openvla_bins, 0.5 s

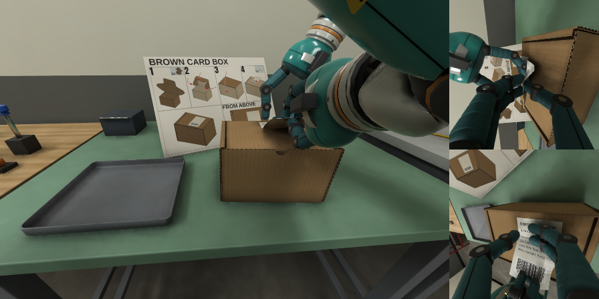R 106 -73 359, -44 79 43, 90 39 21, 14, tips 0 -16 145, 12 14 146, -12 15 146. L 119 -54 285, 3 -6 100, -2 100 6, 0, tips 0 6 144, 12 -7 145, -12 -5 146. Base. Head 3 29. Camera 256, 0 -88 -48

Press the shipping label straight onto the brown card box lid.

128 132 131 128 128 128 29 128 128 128 128 129 129 128 128 129 128 128 128 128 128 128 0 128 129 129 128 129 127 128 128 127 128 128 128 128 128
